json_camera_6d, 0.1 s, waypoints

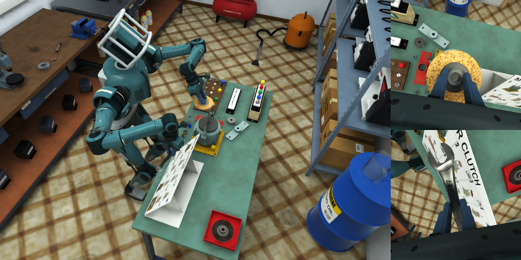R -112 105 1289, -4 65 76, 86 40 -31, 17. L 45 -168 1533, 43 70 57, -32 71 -62, 29. Base. Camera 2150, 4 -65 -76
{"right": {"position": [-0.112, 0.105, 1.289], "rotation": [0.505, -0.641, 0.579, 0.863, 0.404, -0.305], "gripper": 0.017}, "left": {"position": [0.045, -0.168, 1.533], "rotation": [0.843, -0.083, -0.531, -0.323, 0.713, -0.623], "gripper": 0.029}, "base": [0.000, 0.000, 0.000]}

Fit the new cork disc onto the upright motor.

{"right": {"position": [-0.113, 0.104, 1.288], "rotation": [0.500, -0.647, 0.576, 0.865, 0.401, -0.301], "gripper": 0.000}, "left": {"position": [0.045, -0.156, 1.549], "rotation": [0.843, -0.083, -0.532, -0.323, 0.713, -0.623], "gripper": 0.000}, "base": [0.000, 0.001, 0.001]}
